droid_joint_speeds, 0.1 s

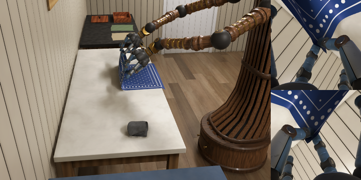R joints 43 69 -95 86 21 -52 66, 961 -235 945, 80 -2 -60, 60 -1 80, 0, tips 0 -20 178, 115 0 177, 0 -2 178, -115 0 177. L joints 34 76 -102 83 23 -51 77, 967 153 945, 80 -2 -60, -60 1 -80, 0, tips 0 20 179, 115 0 177, 0 2 178, -129 0 171. Torso joints 366. Base. Camera 1116 1835 1689, -11 -87 -47, -99 13 0

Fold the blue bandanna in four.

[0.40, -0.05, -0.07, 0.72, 0.09, -0.38, 0.01, 1.00, 0.000, 0.000, 0.000, 0.000, 0.000, 0.000, 0.000, 0.000, 0.000, 0.000, 0.000, 0.000, 0.34, 0.00, -0.07, 0.75, -0.05, -0.40, 0.14, 1.00, 0.000, 0.000, 0.000, 0.000, 0.000, 0.000, 0.000, 0.000, 0.000, 0.000, 0.000, 0.000, -0.002, 0.000, 0.000, 0.00]
